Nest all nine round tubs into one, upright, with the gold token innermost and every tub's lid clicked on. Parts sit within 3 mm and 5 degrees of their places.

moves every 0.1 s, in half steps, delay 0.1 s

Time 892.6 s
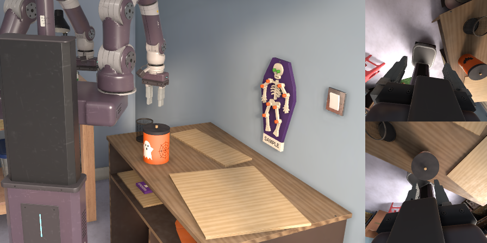C519 R477641704500600500591500458040e464522674 L403636735500600499600500491094e381525696

hold
hold
hold
hold
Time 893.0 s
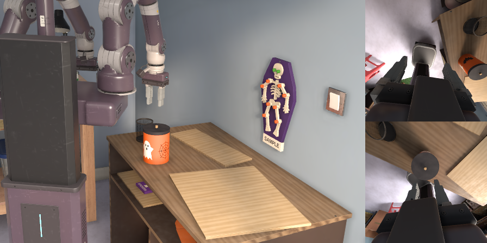C519 R477641704500600500591500458040e464522674 L403636735500600499600500491094e381525696

hold
hold
hold
hold
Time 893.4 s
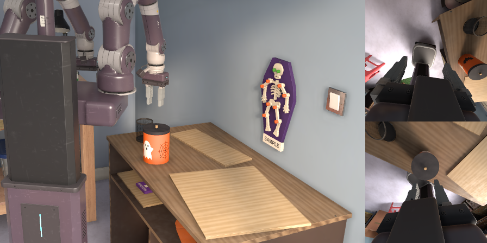C519 R477641704500600500591500458040e464522674 L403636735500600499600500491094e381525696

done
